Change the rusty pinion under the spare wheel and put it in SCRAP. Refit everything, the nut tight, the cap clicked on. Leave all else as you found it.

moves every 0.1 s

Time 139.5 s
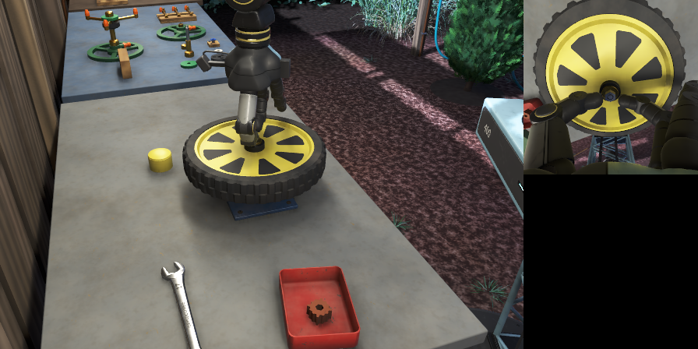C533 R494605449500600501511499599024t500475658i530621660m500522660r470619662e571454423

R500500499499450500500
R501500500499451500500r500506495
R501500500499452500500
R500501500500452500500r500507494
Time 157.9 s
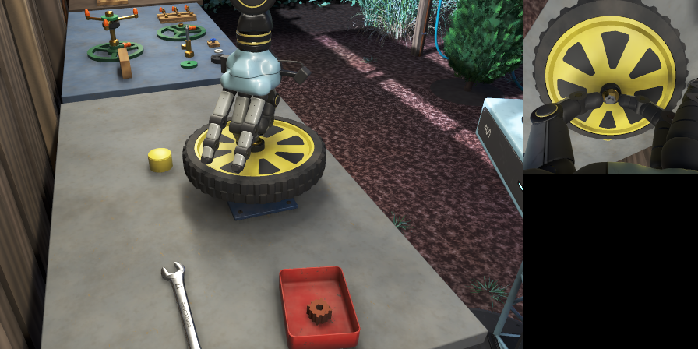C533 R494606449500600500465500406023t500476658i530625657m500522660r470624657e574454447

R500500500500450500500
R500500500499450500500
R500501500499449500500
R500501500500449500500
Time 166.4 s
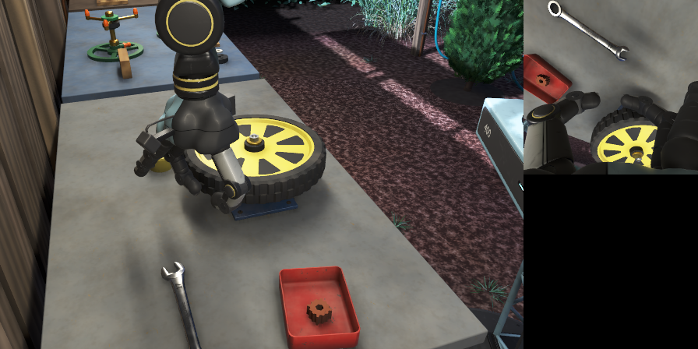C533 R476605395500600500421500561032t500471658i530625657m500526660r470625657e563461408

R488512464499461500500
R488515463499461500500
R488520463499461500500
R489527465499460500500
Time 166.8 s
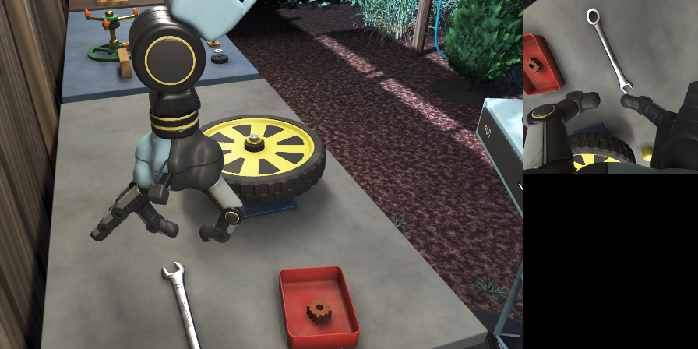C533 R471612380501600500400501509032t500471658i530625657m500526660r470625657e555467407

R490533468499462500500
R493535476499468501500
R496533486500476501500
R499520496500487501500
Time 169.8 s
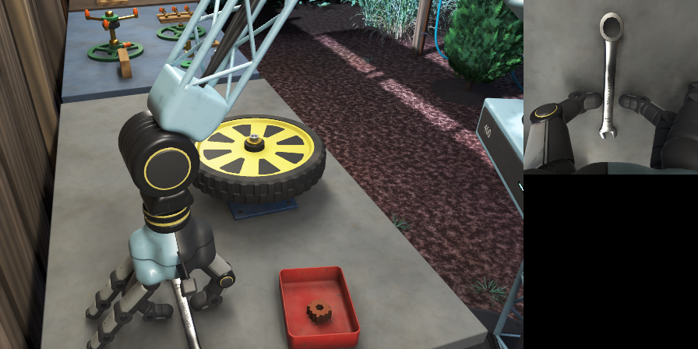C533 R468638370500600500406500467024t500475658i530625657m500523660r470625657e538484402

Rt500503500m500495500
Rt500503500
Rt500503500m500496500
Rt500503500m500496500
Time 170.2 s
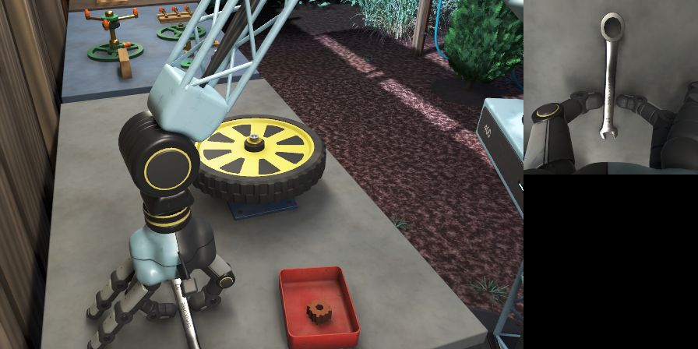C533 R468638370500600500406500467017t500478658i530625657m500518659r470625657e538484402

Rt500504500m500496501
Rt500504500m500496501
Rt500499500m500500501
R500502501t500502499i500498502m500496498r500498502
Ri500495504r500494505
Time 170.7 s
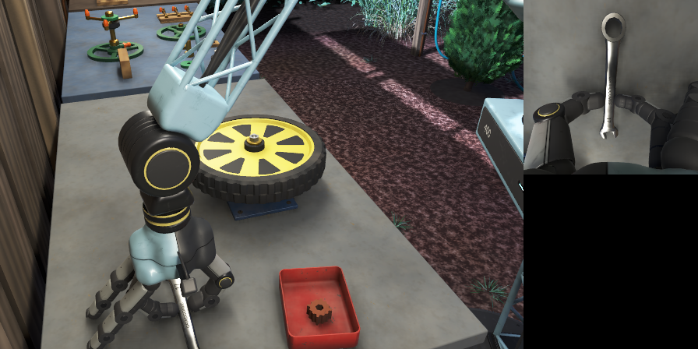C533 R468638370500600500406500467013t500479658i530625657m500515660r470625657e537484402

Rt500503499m500495498r500493506
Ri500496503
Ri500494505r500494505
R501500500500500500500i500493505
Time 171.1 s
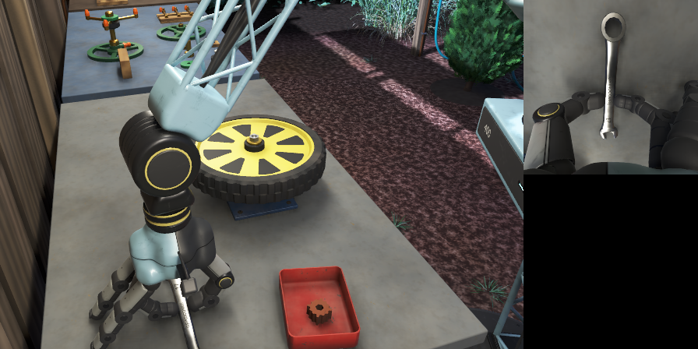C533 R467638370500600500406500467012t500479658i530621660m500515659r470620661e538483402

hold
R501498501
R501497501
R500494501t500503499i500497502m500496498r500498501
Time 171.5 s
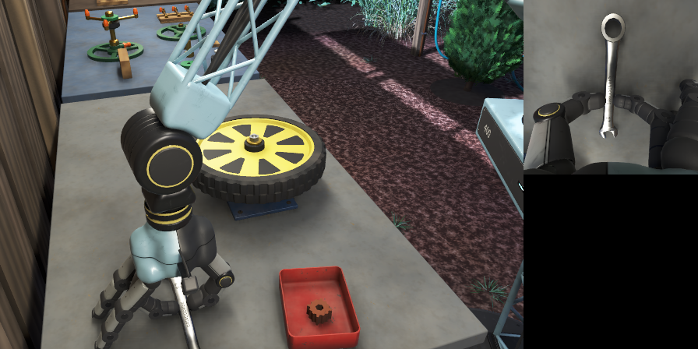C533 R468637371499600500406499466010t500480658i530616664m500514659r470617664e538483403

R500492500i500498502
R500486500t500504498m500495498r500499501
R501479501500499500500i500499501r500498501
R504469506500497500500
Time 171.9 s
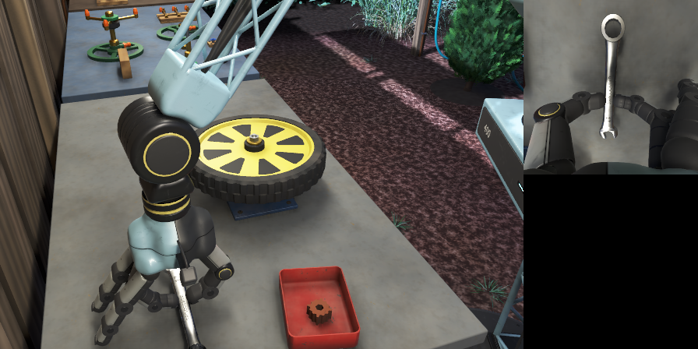C533 R468632371500600500406500466010t500480658i530614665m500514660r470615665e541480404

R510462513500496500500
R516459520500495499500
R521461526500494499500
R524467531500493499500
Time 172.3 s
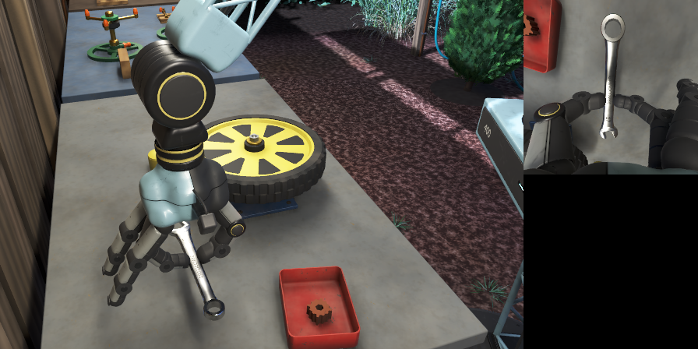C533 R474616378500600500409500460010t500480658i530613666m500514660r470613666e551469411

R526472534500492499500
R528475535500492499500
R529478536500492500500
R530481537500492500500
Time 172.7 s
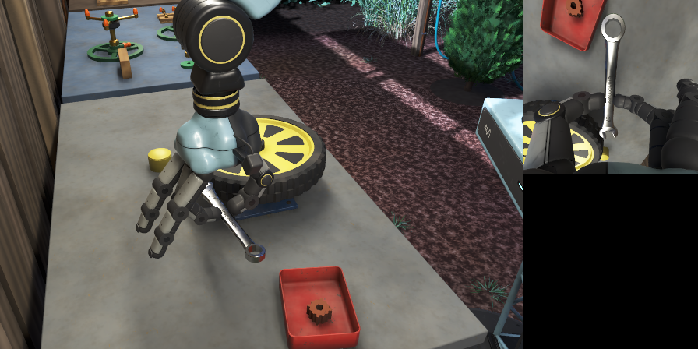C533 R485606392499600500414499449010t500480658i530613666m500514660r470613666e564458420

R530484538500492499500
R530486539500492499500
R530488539500492499500
R531489539501492499500
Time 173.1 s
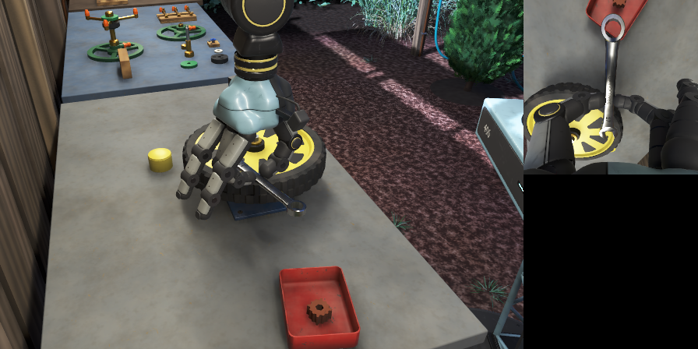C533 R498601407499600499420499440010t500480658i530613666m500514660r470613666e577451428

R531492540501493499500
R532496540500493499500
R532500540500494499500
R527506533500495499500
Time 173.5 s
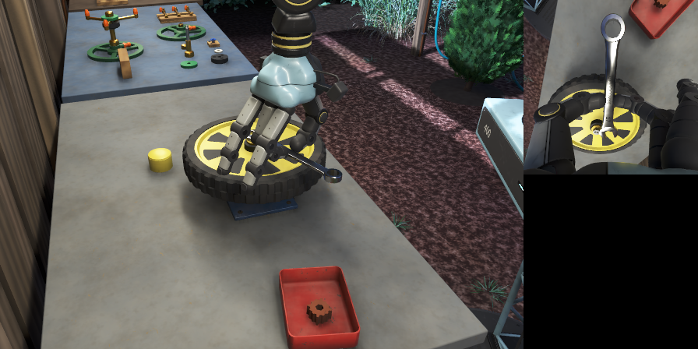C533 R511599423500600500427499432010t500480658i530613666m500514660r470613666e589446432

R518513522
R509514512501499500500
R503509505501499500500
hold
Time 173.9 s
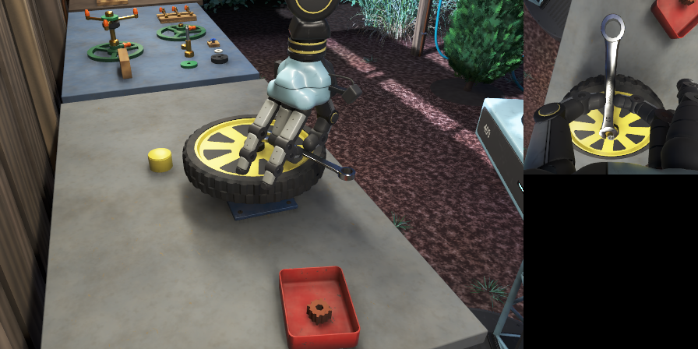C533 R516604430500600500429500430010t500480658i530613666m500514660r470613666e590446434

hold
hold
R500499500
hold
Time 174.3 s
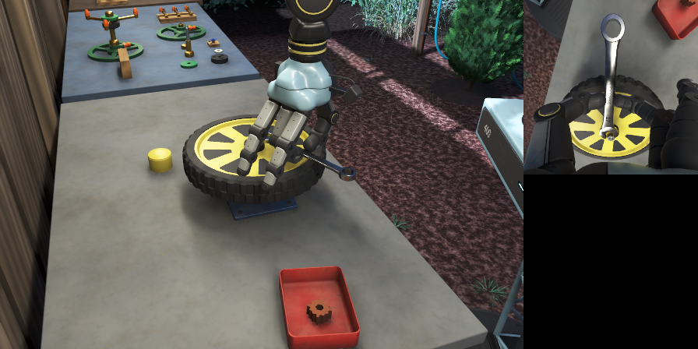C533 R516604429500600500429500429010t500480658i530613666m500514660r470613666e589446434

hold
R498504501500502500500
R496508502500503500500
R495507503
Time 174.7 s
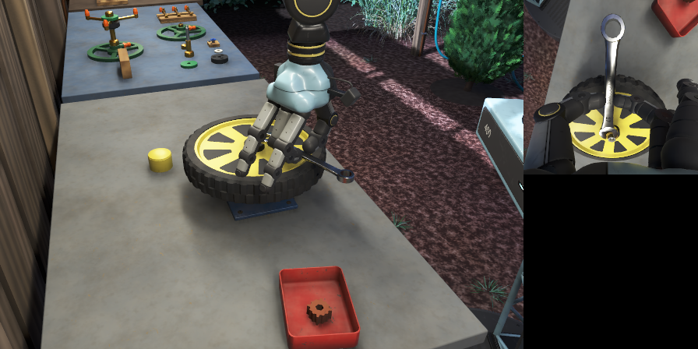C533 R515605430500600500428500431010t500480658i530613666m500514660r470613666e588447435

R495503503
R495501504
R493501504
R492500504
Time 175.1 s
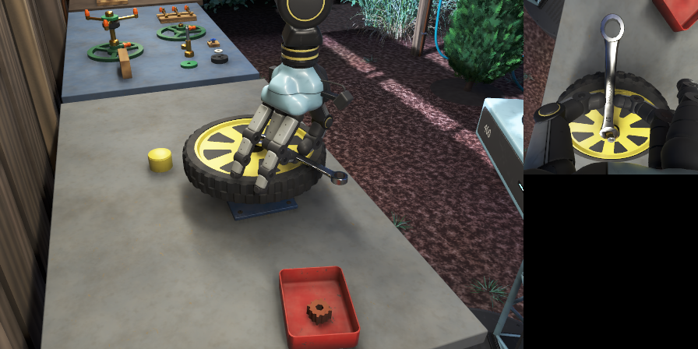C533 R513606431500600500427500431010t500480658i530613666m500514660r470613666e585448435

R493500504
R493500505
R492500505
hold
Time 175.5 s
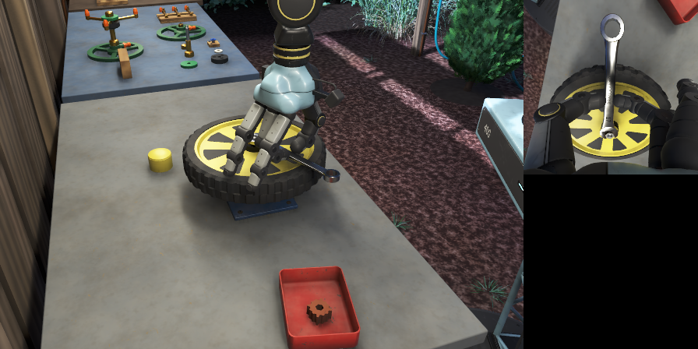C533 R510606433500600500427500431010t500480658i530613666m500514660r470613666e583449436

R498499501
hold
hold
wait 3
R499501500t500502499m500497499
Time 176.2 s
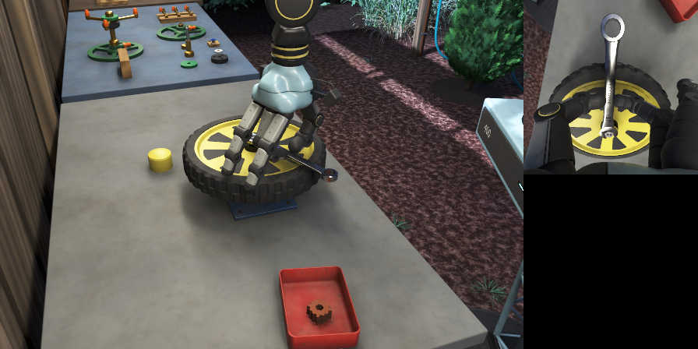C533 R509606433500600500427500431010t500480658i530613666m500514660r470613666e583449436

R499502500t500499500m500499500
R499502501m500501500
R501502500
R508501493t500498500m500502500
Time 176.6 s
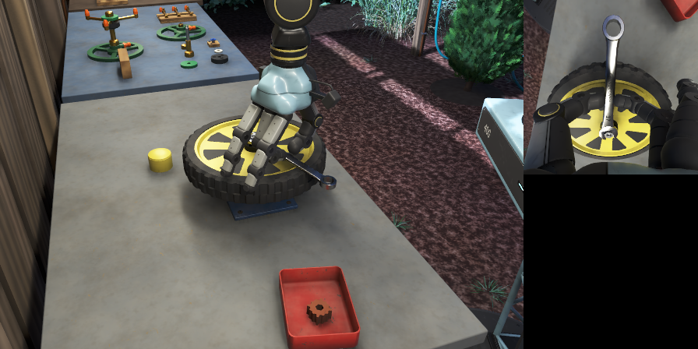C533 R509607433500600500427500431011t500480658i530613666m500514660r470613666e582449437

R515499485500499500500m500502500
R521497479t500495500i500501499m500506500r500501499
R523498477500499500500t500492500i500506496m500510500r500506496
R520499478t500494500i500509494r500509494
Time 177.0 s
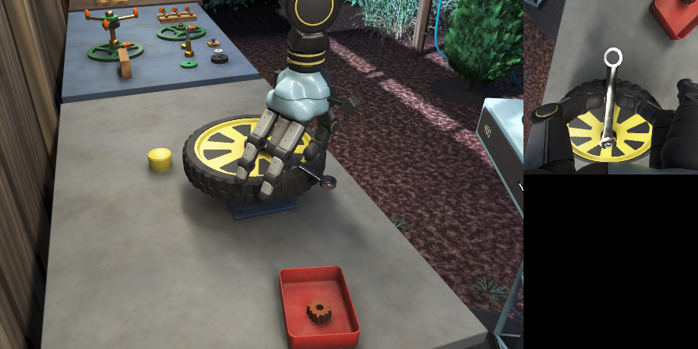C533 R516607426500600500428500431020t500476658i530615665m500519660r470614665e587447433

R517500481t500497500i500509493r500508494
R514504486500499499500r500505495
R510509491i500503497r500503497
R505513495i500504496
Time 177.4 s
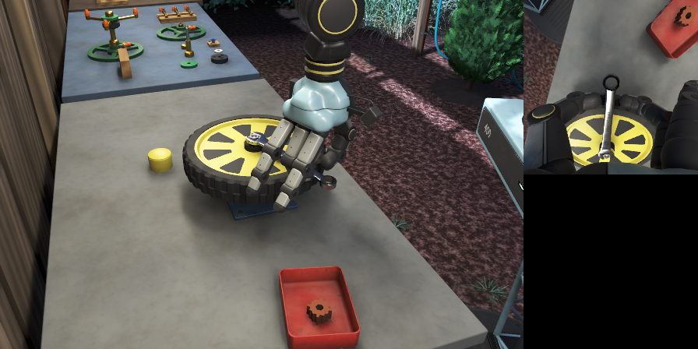C533 R522608420500600501429501430029t500473658i530621660m500525660r470622658e589446431

R502513498i500505496
R500508500
hold
Ri500501499
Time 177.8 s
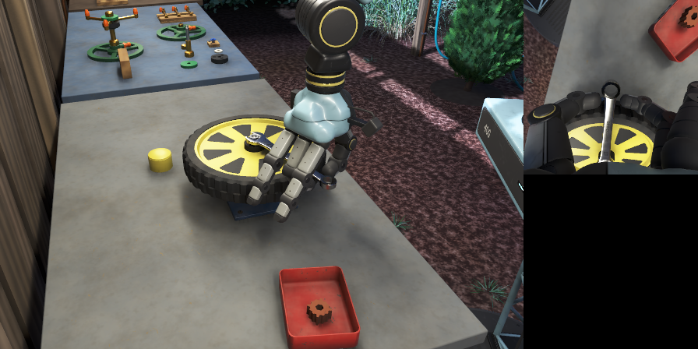C533 R522612419500600500429501430029t500473658i530625657m500525660r470624657e585448431

hold
hold
R491500492500508500500
R482500485500517500500
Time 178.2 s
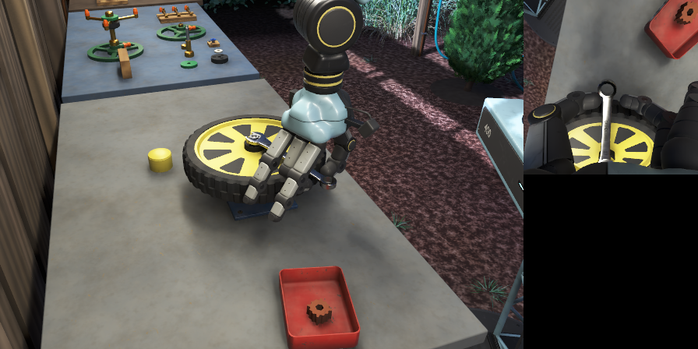C533 R520612418500600500424500435029t500472658i530625657m500525660r470624657e585448431

R475500481500521500500r500501500
R474500483500521500500
R473500486500521501500
R472501488500521501500
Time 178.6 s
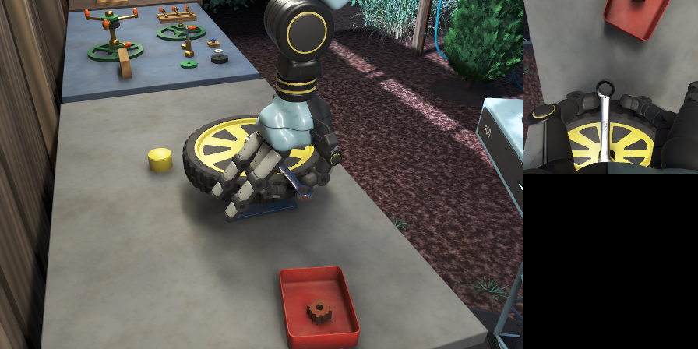C533 R510612411500600500408500461030t500472658i530625657m500525660r470625657e578451426

R472501489500521500500
R471500491500521500500
R470500494500520501500t500502499
R470500496500520501500
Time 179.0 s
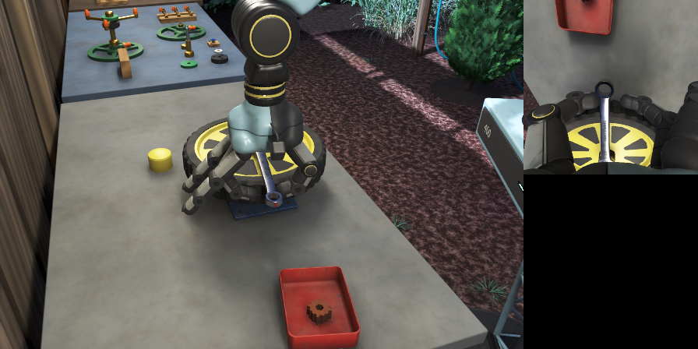C533 R498612408500600500401500489030t500471658i530625657m500525660r470625657e571454422

R470501499500520500500t500503499
R470501500500520500500
R470500502500520501500
R471500504501519501500t500504499
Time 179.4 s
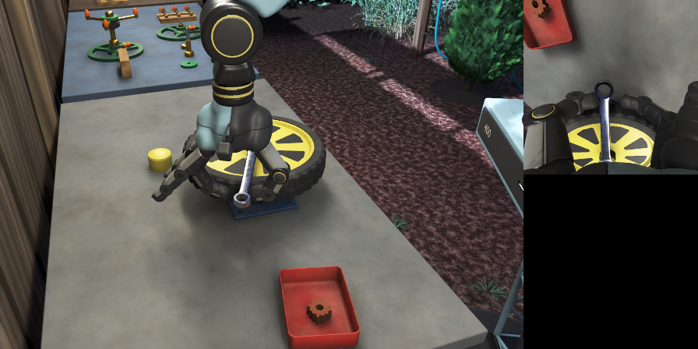C533 R487612408500600500402500518031t500471658i530625657m500525660r470625657e564458420

R471500507501519501500
R471501508500519500500
R473500510500519500500t500505499
R473500512500519501500
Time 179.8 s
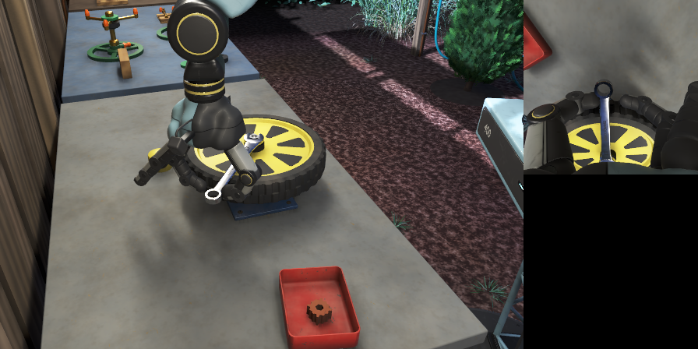C533 R476612412501600500410501543031t500471658i530625657m500525660r470625657e558462418

R474500514500518501500
R475500516500518501500t500506498
R477501517501518500500t500507498
R478501518501518500500
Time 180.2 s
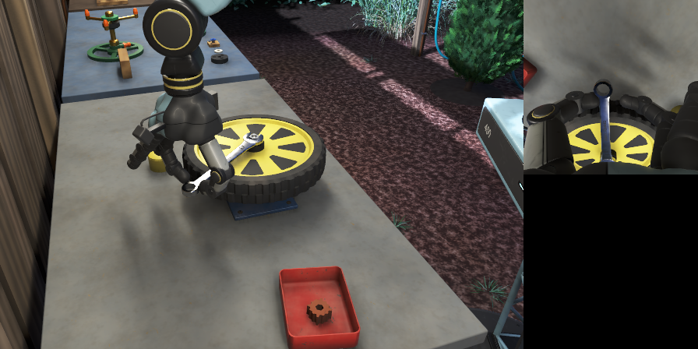C533 R468612417500600500424500565031t500471659i530625657m500525660r470625657e554466417

R479500519500517500500
R480501520500517501500t500508497
R482501521500516501500
R483500522500516500500t500509497
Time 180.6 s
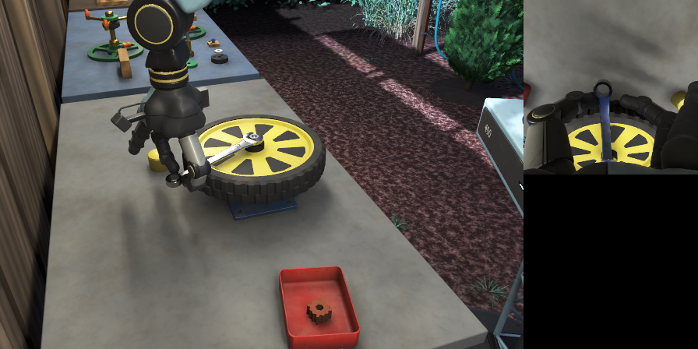C533 R461612424500600500440500580031t500471659i530625657m500525660r470625657e550469417

R484500523500516500500
R485500524501516500500t500510497
R487500524501515500500t500510496
R488501523500514500500
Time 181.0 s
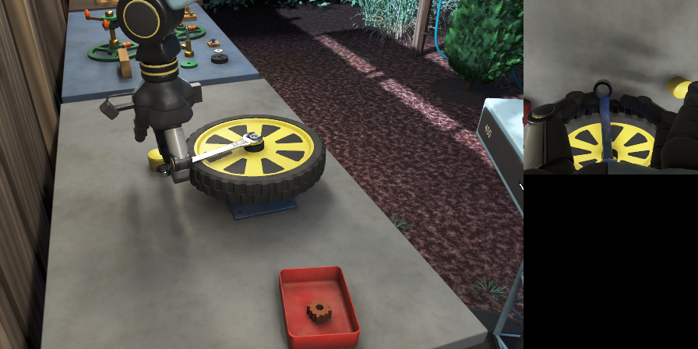C533 R457612431501600500459500591031t500471659i530625657m500525660r470625657e546472417

R492501518500509501500t500511496
R495500511t500511496
hold
Rt500512496
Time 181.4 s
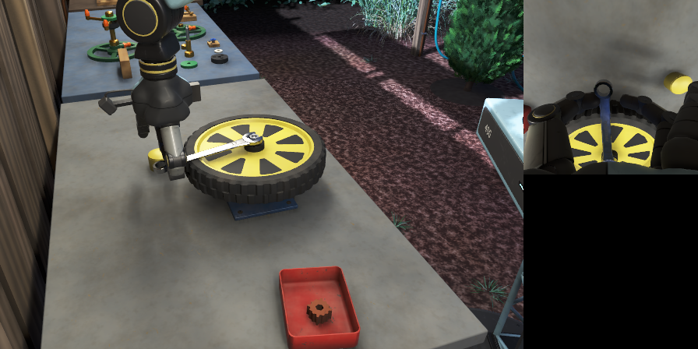C533 R456612433500600500464500593030t500471658i530625657m500525660r470625657e545473417

Rt500511495
R496500510500503500500t500512495
R494500515500507500500
R493500520500510500500
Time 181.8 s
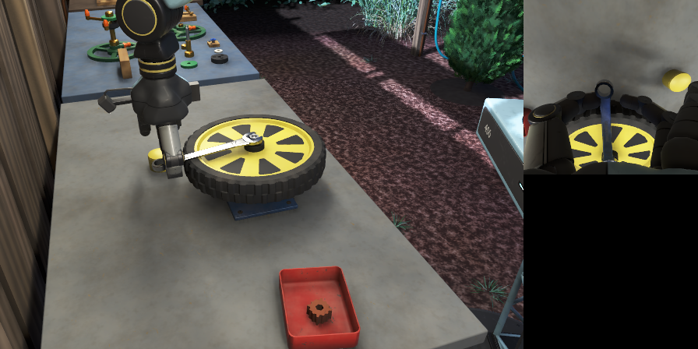C533 R455612435500600500469500595029t500473658i530625657m500525660r470625657e545473417

R494500521500510500500
R495500517499508500500
R496500513
hold
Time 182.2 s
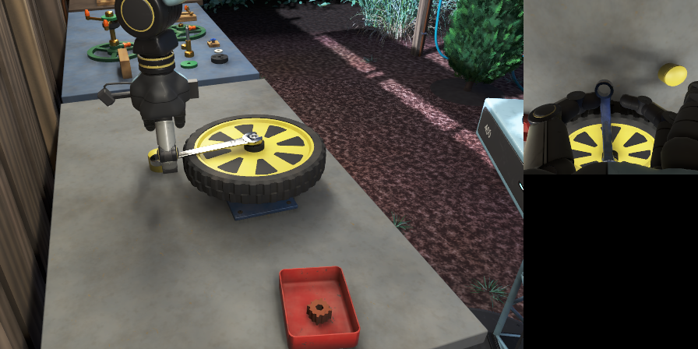C533 R454612438499600500477500597029t500473658i530625657m500525660r470625657e544474418

R498500508t500511495
hold
R498500508500501499500
R497500513500504499500
R496500519500508500500
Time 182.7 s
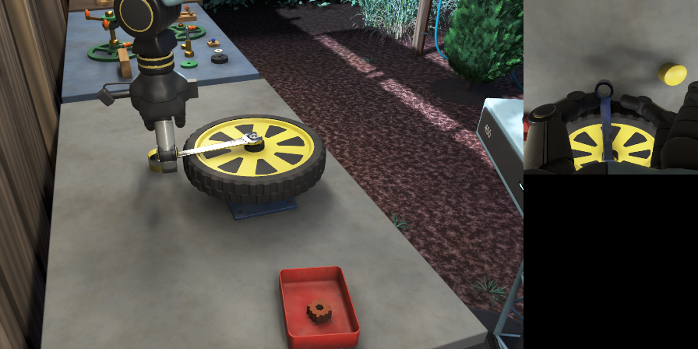C533 R454612439500600500479500598029t500473658i530625657m500525660r470625657e543474418

R496500523500510500500
R497500521500510500500
R497500516
Rt500511495
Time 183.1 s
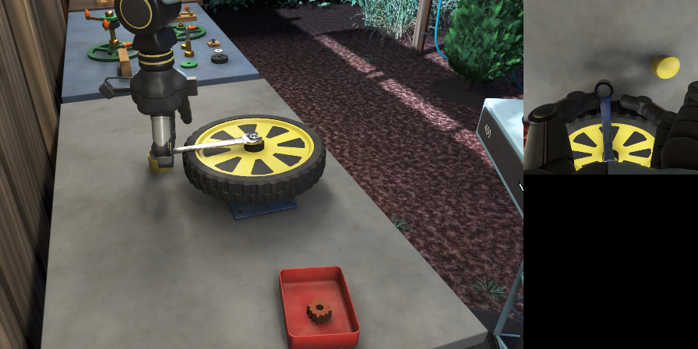C533 R453612443500600500491500600029t500473658i530625657m500525660r470625657e542475419

hold
R499500509
hold
R499500512500503500500
R499500519500508500500
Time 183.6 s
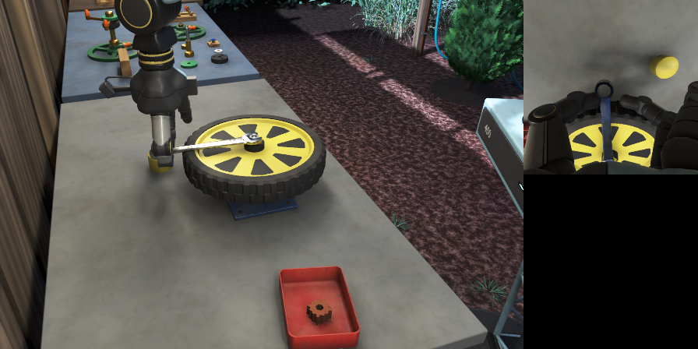C533 R453612444500600500492500600029t500473658i530625657m500525660r470625657e542475419

R498500521499509500500
R499500518499506500500
hold
hold
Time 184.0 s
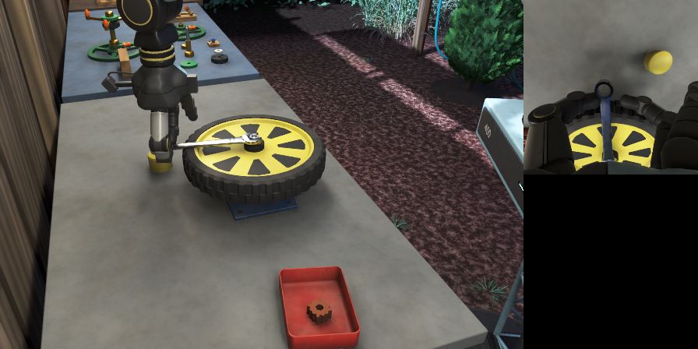C533 R453612447500600500500500600029t500473658i530625657m500525660r470625657e542476420

hold
R500500515500505500500
R500500521500509500500
R500500524500510500500
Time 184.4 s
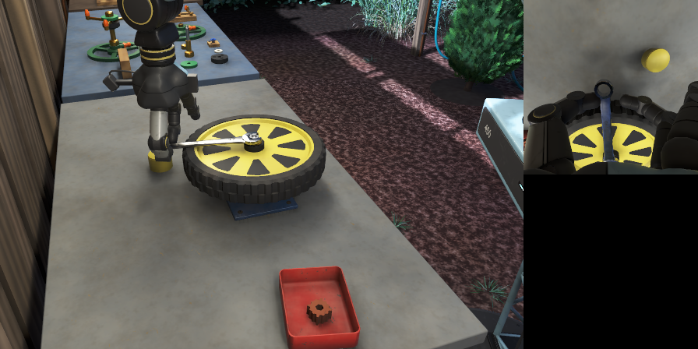C533 R453612449500600500505500600029t500472658i530625657m500525660r470625657e542476420

R501500523500509500500
R501500518499506500500
R501500514
hold
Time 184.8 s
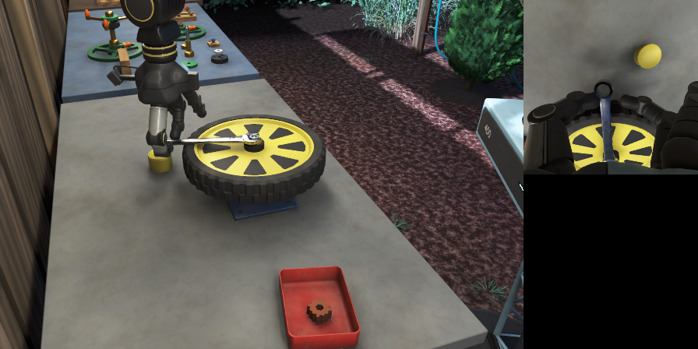C533 R453612452500600500513500599030t500472658i530625657m500525660r470625657e541476421

hold
Rt500512495
R501500514500503500500
R503500521500508500500
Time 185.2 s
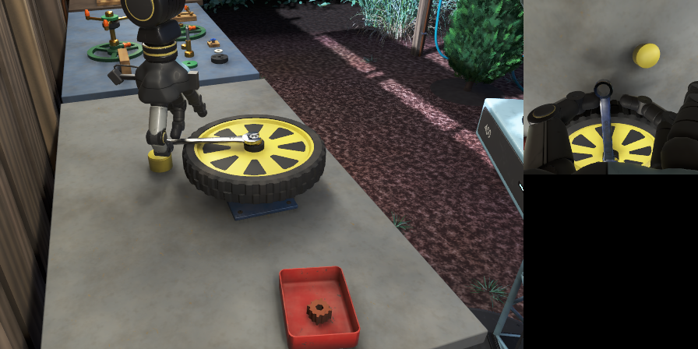C533 R453612453500600500515500599030t500472658i530625657m500525660r470625657e541476421

R503500523500509500500t500513494
hold
hold
hold
